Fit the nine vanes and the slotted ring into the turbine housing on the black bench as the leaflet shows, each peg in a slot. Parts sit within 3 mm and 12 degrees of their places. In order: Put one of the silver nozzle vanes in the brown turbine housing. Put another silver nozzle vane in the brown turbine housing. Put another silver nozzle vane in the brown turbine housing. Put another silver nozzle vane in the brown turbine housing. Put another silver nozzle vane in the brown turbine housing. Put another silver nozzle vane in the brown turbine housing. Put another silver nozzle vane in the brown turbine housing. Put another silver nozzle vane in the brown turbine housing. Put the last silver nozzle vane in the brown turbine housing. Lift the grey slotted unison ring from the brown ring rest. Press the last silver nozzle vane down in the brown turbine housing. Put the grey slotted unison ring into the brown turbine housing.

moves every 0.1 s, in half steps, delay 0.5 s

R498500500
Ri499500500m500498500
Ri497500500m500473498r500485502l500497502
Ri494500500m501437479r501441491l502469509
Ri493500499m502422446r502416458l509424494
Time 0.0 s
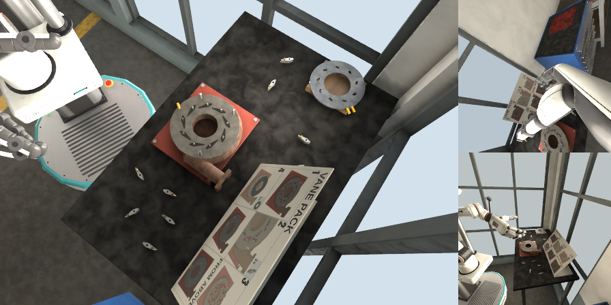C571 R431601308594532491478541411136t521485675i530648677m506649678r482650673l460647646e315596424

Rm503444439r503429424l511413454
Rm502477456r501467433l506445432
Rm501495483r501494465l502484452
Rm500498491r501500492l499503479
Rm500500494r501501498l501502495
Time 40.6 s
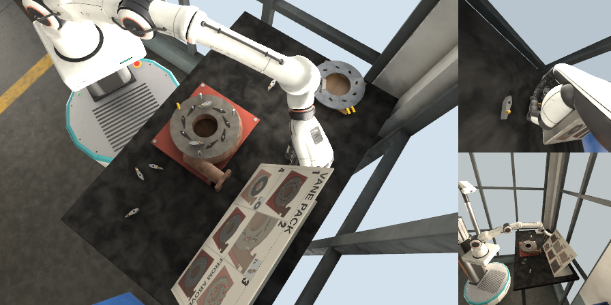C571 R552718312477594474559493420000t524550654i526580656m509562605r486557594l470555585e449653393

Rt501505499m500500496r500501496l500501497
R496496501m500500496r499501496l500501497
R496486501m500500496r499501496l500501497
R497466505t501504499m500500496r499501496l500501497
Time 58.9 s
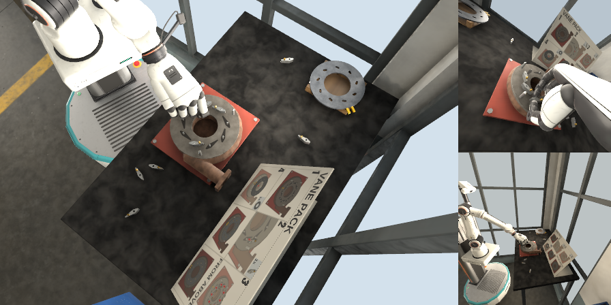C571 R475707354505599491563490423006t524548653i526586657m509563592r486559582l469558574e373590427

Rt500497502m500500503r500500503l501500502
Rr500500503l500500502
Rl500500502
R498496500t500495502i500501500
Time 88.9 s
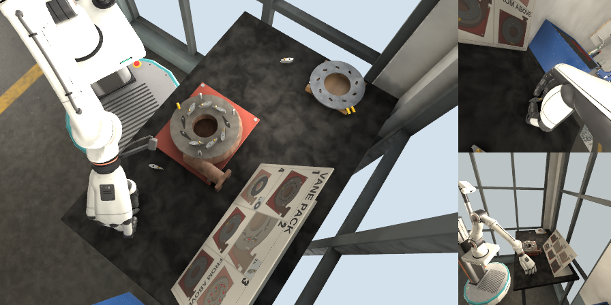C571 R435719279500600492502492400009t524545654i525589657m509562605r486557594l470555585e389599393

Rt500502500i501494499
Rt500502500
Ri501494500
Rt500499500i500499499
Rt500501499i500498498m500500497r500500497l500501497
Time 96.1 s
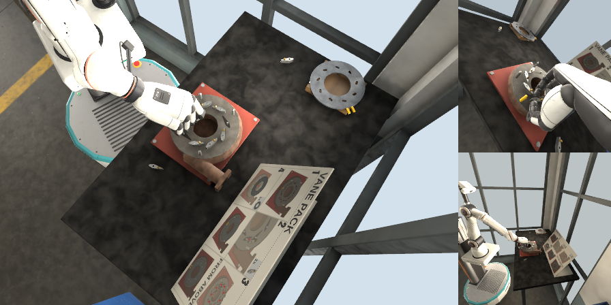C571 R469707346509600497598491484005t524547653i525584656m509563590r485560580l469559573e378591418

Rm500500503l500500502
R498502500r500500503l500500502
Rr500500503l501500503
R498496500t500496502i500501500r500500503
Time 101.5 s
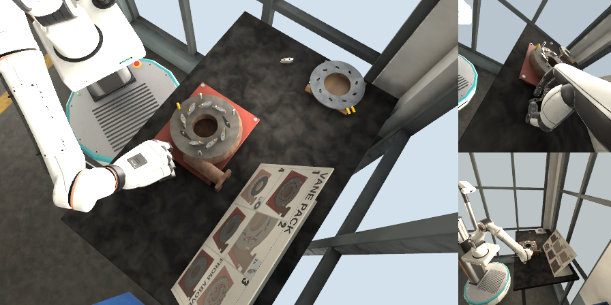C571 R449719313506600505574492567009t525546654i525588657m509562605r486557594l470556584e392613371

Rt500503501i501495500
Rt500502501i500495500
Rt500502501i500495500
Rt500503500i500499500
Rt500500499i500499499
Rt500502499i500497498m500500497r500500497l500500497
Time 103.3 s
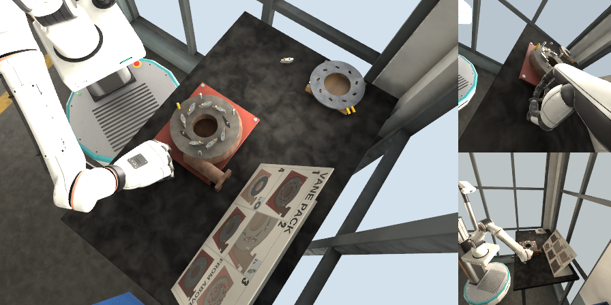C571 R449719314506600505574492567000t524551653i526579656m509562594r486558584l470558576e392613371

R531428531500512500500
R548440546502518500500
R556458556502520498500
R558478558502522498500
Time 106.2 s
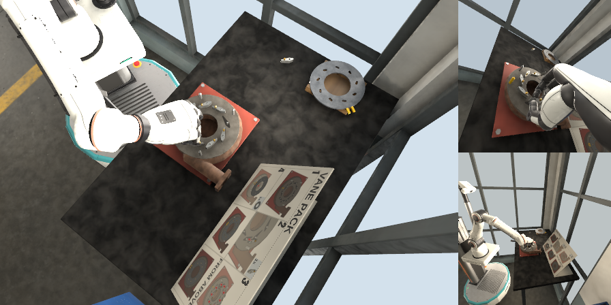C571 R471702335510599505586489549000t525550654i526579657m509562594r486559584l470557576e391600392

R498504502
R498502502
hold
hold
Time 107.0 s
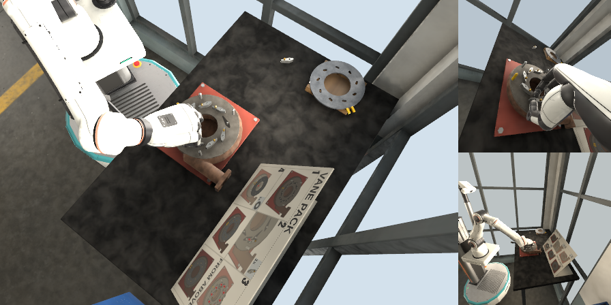C571 R471706335510599504587489549000t525550654i526580657m509562594r486559584l470557577e392600391

Rt500497500i500502500
Rt500497500i499503500
Rt500495500i499505500
Rt500495500
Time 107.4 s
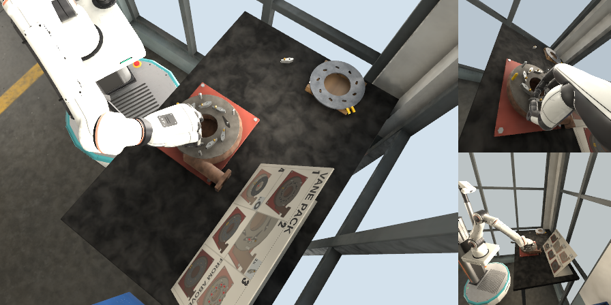C571 R471706335510599504587489549000t525550654i526580657m509562594r486559584l470557577e392600391

Rt500495501i500502500
hold
hold
hold
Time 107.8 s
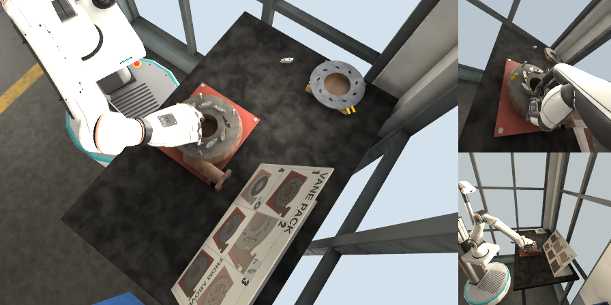C571 R471707335510599504586489549005t525547654i525584657m509562594r486559584l470557577e392600391

R498488500t500497501i499503500m500500502r500499502l500499502
R500474502m500499506r500498504l500498503
R514462513500496500500t500500501m500500508r500498507l501498504
R533460529500492500500t500503500i500501499m499500507r500499506l501499504
R557472550500488502500m499500503r500500503
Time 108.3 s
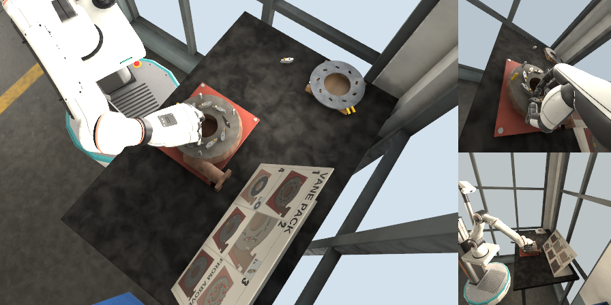C571 R471706335510599504587489549009t525544654i525586657m509562594r486559584l470557577e392600391

R575484564500486502500m500500503r500500503l500500502
R586494572500484500500l500500502
R584498572500482498500
R584500572500482498500l501501502
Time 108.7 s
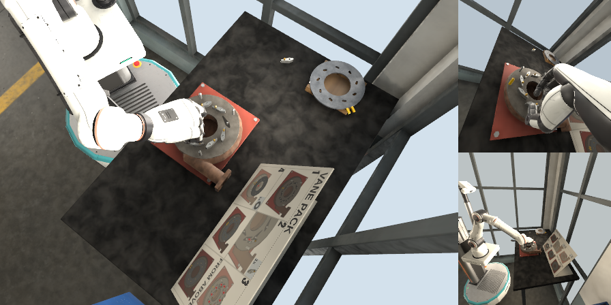C571 R476699339509599504585490552011t525543655i525589657m509562603r486557591l470555582e392599394

R584500572500484498500
R584500572500484498500
R584502570498484498500
R584504570500484498500
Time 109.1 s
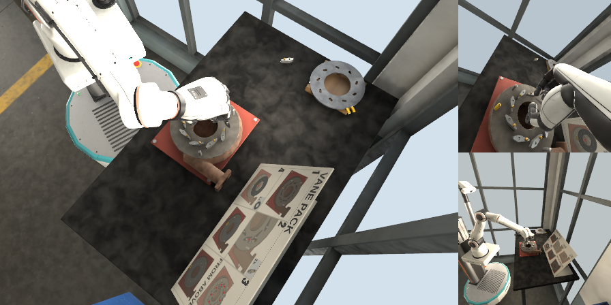C571 R494698355507600505577491563010t525544655i525589656m509561605r486557593l469555584e400601396

R584504572500482498500
R584506572500482498500
R584508572500484498500
R582514569501484496500
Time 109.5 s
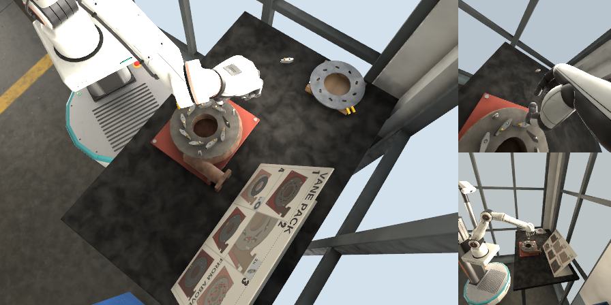C571 R511699368506600505570492571010t525544655i525589656m509561605r486557594l470556585e410605398

R582516569501484496500
R577522564500486498500
R570528559500486498500
R553534543501490496500
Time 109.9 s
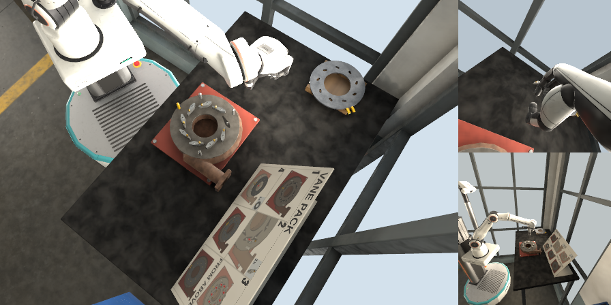C571 R532701386503600506558493581010t525544655i525589656m509561605r486557594l470556585e424613399

R533534527501494496500
R514524511
R505514503
R500504500
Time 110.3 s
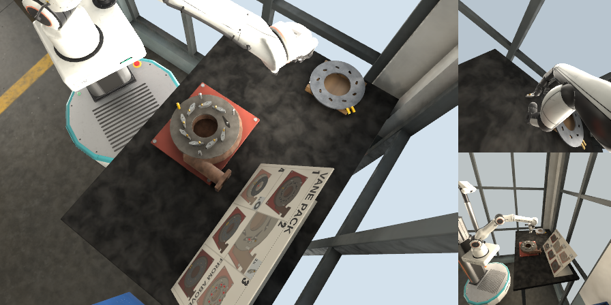C571 R546705399502600506549494587010t525544655i525589656m509561605r486557594l470556585e438627401

R498500500500500498500
hold
hold
hold
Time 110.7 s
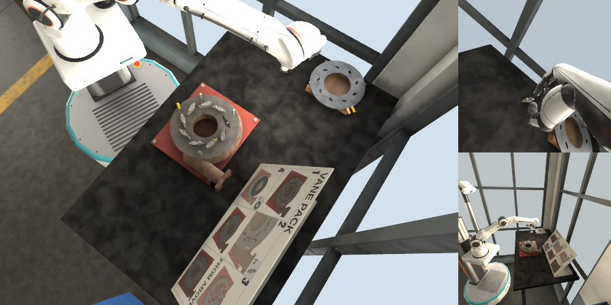C571 R551711403503600506547493588010t525544655i525589656m509562605r486557594l470556585e442633402

hold
R496496499
hold
hold
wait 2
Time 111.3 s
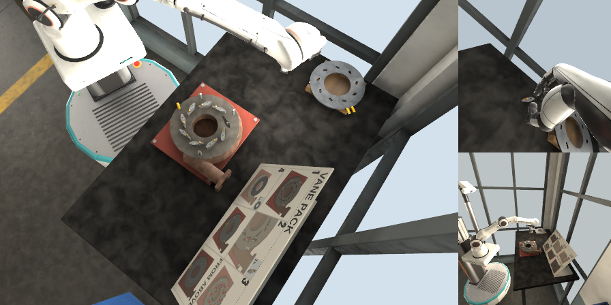C571 R551712403504600506547493588010t525544655i525589656m509562605r486557594l470556585e442632402

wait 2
R498504510500498500500
R500512518502496500500
R502516519502496500500
R502518513
R499520506500498498500
R496522501
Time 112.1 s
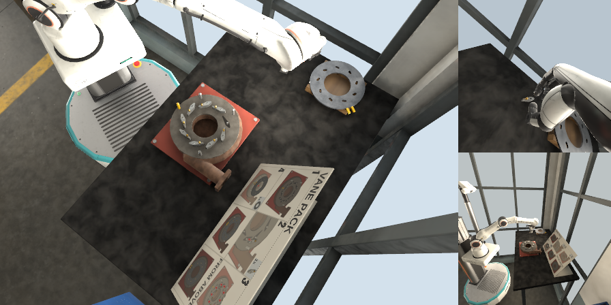C571 R551712403504600506546493588010t525544655i525589656m509562605r486557594l470556585e442633402

R496516499
R498508500
hold
Rt499500501
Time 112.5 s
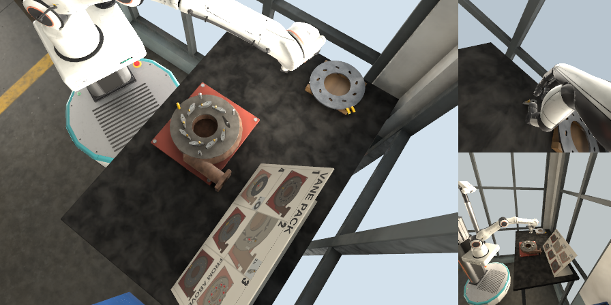C571 R552717406503600508544492589010t525544655i525589656m509562605r486557594l470556585e444635402

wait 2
R498506502500500500500t499503501i500495500
hold
Rt500503501
Rt500502501i501495500
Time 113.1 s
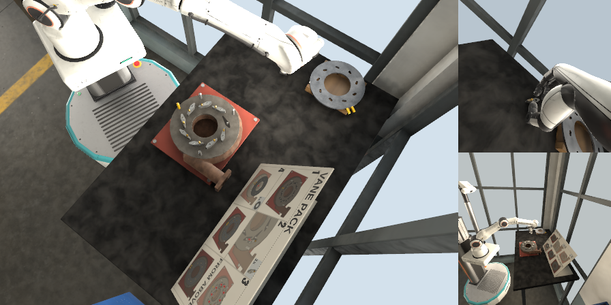C571 R552718406504600507544492589009t525545654i525589656m509561605r486557594l470556585e444635402

Rt500502501
R496504501t500502501i501495500
Rt500503501i500495500
Rt501499500i500499499l500500499
Rt501502499i500498498m500500498r500500498l500500498
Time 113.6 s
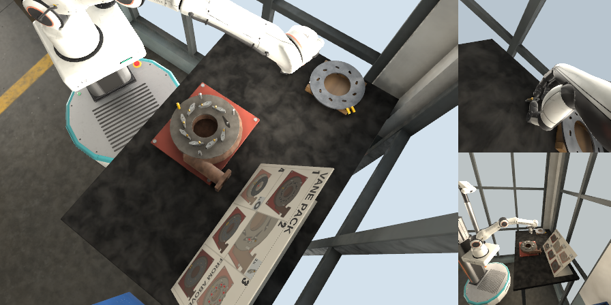C571 R552719406504600507544492589002t524549654i526583656m509562605r486557594l470556585e444635402

Rt501504498i501496497m500499495r500500496l501500496
Rr500500496
Rt501505499i501495498m500500495r500500496l501501496
Rm500500495r500500496l501501496
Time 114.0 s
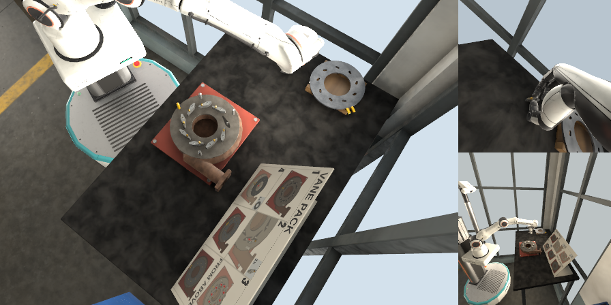C571 R552718406504600507544492589000t524550654i526580657m509562605r486557594l470556585e444635402

Rr500500496
Rm500500496r500501496l500501497
R498496502m500500496r500501496l500501497
R498486502
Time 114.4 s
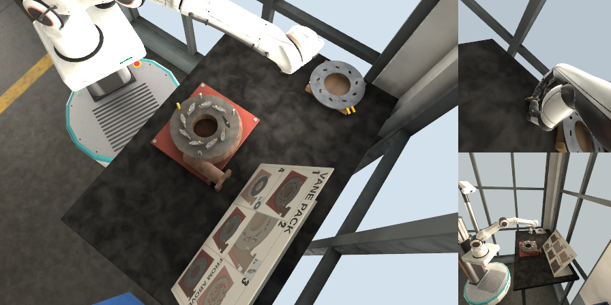C571 R552719406504600507544492589000t524550653i526580656m509561600r486557589l470556581e444635402

R494466499500502500500i501495498m500501496r499501497l500501497
R491442492500504500500
R478428475500510500500m500502498r499502498l500501498
R462430456500520500500t500503499i500497499m500502499
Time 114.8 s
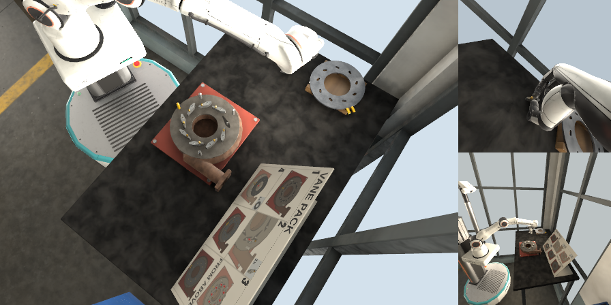C571 R552719406504600507544492589000t525551653i526580656m510561594r486557584l470558576e444635402

R447438439500530500500t500502500m500501501r500502500l500500501
R439452429498534502500t500503499m500500502
R435466426498536502500
R433474426500536502500t500504498i501496498m500500499r500501499l501500499
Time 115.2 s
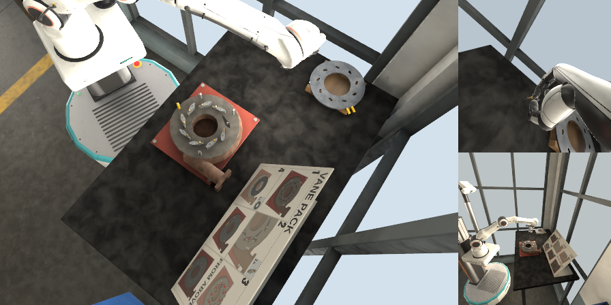C571 R550708404504600507548492588000t525551654i526580656m510562590r486558581l469559573e441629402

R434480424500536502500t500505498i501495498
R436484424498534502500r499501498
R434488424498534502500m500501499
R433492426498536502500t501506498i501494498
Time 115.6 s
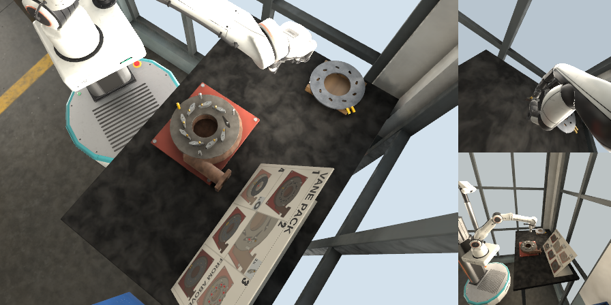C571 R538698388505600505568493573000t525550654i526580656m510563591r486560581l469559574e425613401

R435494426498536502500l500501499
R435494426498536502500
R437498426498534502500
R438500431498532500500
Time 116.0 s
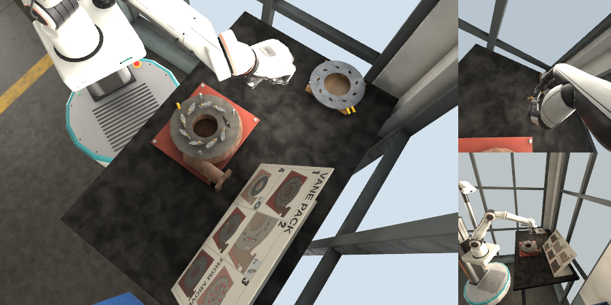C571 R524695371506600504585493552000t524551654i526579657m510564590r485561580l469559573e412604401

R448506441498528500500
R458510453498522502500
R473514472498514502500
R486510487
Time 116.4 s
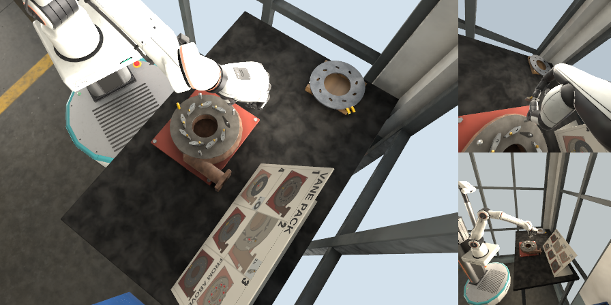C571 R511694354507600502596493526000t525551654i526579657m510564589r485561579l469560572e401599402

R495508497498502502500
Rt500504499i501496498
Rt500502499i501497498m500499501r500500501l501499501
Ri500497498m500499503r500499503l501498503
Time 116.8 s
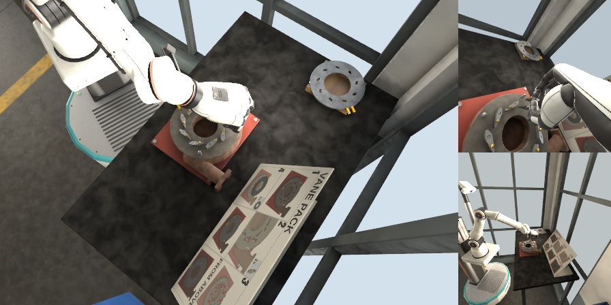C571 R502697343507600501599493509000t525551654i526579657m510564589r485561579l468560572e397597402

Rt500503499m500499504
Rr500499503l501499503
hold
Rm500500502
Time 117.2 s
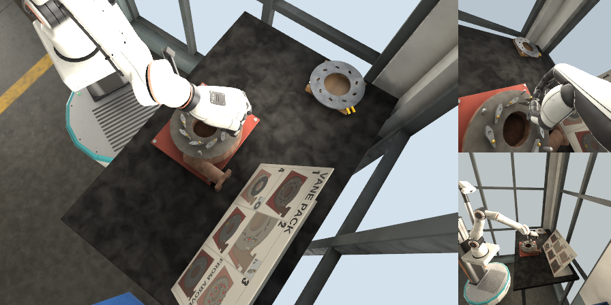C571 R502698343507600500599493508000t525550655i526579657m510564590r485561580l469559573e397598402

hold
hold
hold
R498504502510498502500
R498512502519496506500
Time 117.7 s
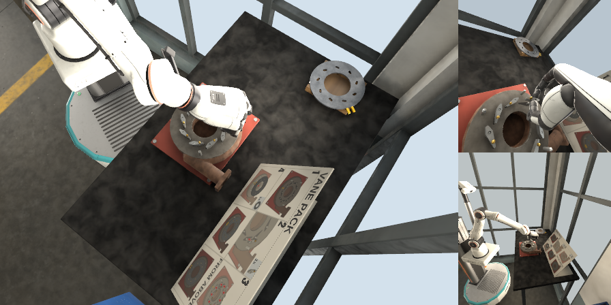C571 R502698343507600500599493508000t524550655i526580657m510563595r486559584l469558576e397598402

R498520502517496505500
R498520502512498502500t500504498i501496498m499500499
R498516502506500501500t500505498m500500498r500500498l501500499
R498514502t500503499i500497499r500500499
R498512502i500497499m500499500
R498512502m500500501r500500501l501500501
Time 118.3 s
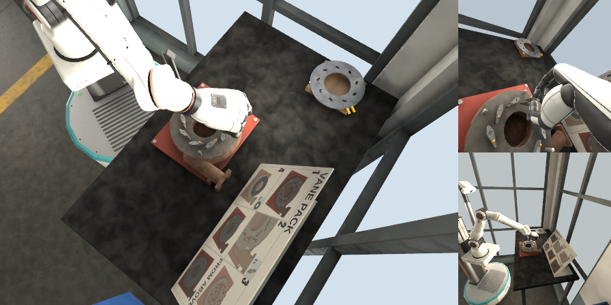C571 R501700343504600508599496509000t524550655i526580657m510563595r486559584l469558576e400600398

R498510502
R498508502
R498506502
R498504500
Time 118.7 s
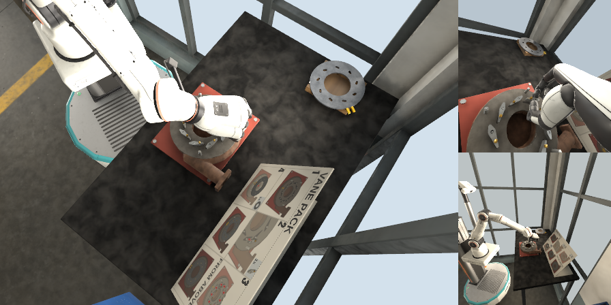C571 R501704343502599512599496510000t524550654i526580657m509563593r486559583l469558575e402602396

hold
R498500502i501496498
Rt501504498m500500499r500500499l500500499
Rt501505498i501495498m500500498r500501498l500501498
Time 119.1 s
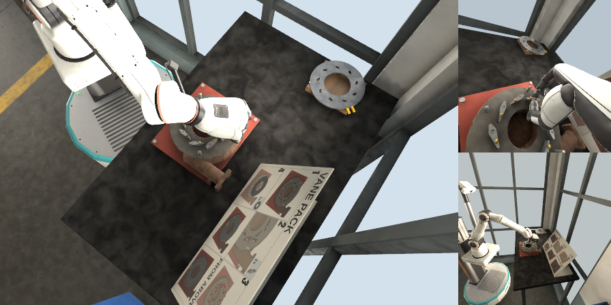C571 R501707343503599512599496510000t524550654i526580657m509563594r486559584l470558576e402602395

Rt501504498i501496498
Rt500501500i500499500m500500501r499500500l501500500
Rt500499500i500501500r500499502l500499502
Rt500498500i500502500
Rt500498500i500502500l500500501
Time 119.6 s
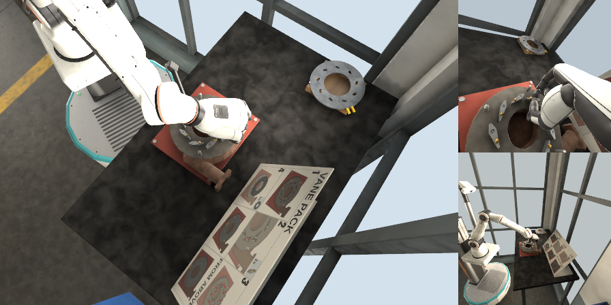C571 R501707343503599512599496510000t524551654i526579657m510563593r486560583l469558575e402602395

Rt500497500i499503500
Rt500495500i499507500m500500502r500500501l501500501
Rt500495501i498507500m500499506r500499503l501500502
Rt501495501i499506500m500500503r500501505
Ri499504500m499499508r500501505l500499502
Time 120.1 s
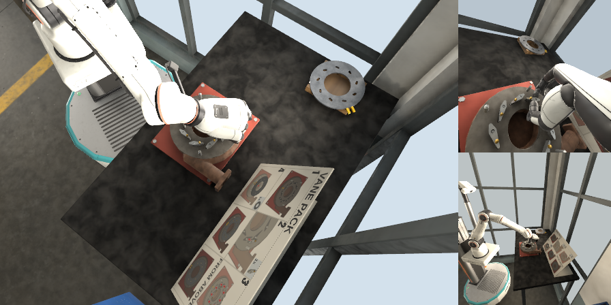C571 R501707343503599512599496510002t524549654i526581657m509563594r486559584l469558576e402602395

Ri500501500m499499505r500500503l500499502
Rt500500501i500498500m499500507r500497505l501498506
Rt500504500i500498499m500501502l501499505
Rt500506499i501496498m500501498r500499500l501500501
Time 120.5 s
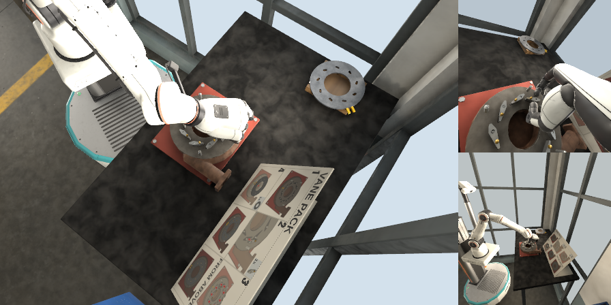C571 R502707344503599512599496510009t524545654i525588656m510562598r486559587l469558578e402602395

Rt500508498i501495497m500500495r500500496l501501496
Ri501495499
Rt500503499m500500496r500500496l501501496
Rt500502500m500500496r500500496l501501497
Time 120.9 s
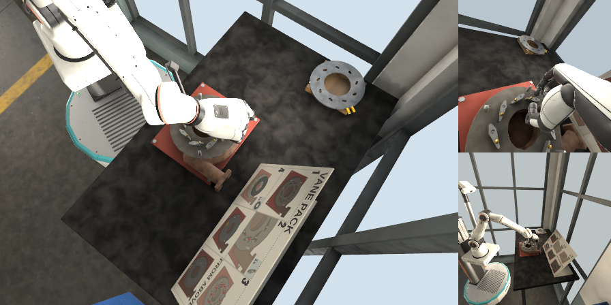C571 R501707344502599512599496510008t525546654i525589656m509562604r486557593l470556584e402602395

Rt499495502i499503502m500502505r500500503l499500504
Rt499494502m500502505r499501505l499500504
R498486500t499492502i499505501m500502505
R498472502t500493502m500500503r500500503l500500502
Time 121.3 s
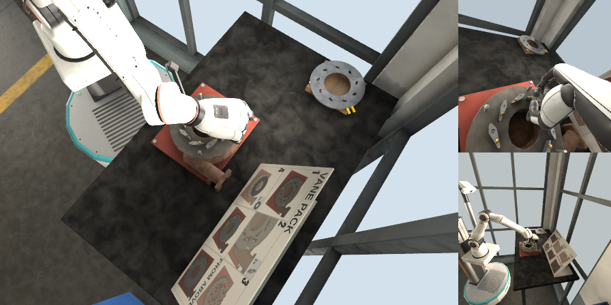C571 R501707344503599512599496510000t525551653i526584655m509562598r486557588l470557579e402602395

R498458502t501498500i500501500
R498452502t501501499l501499501
R498450500m500499501l501499501
R498456500t500502500
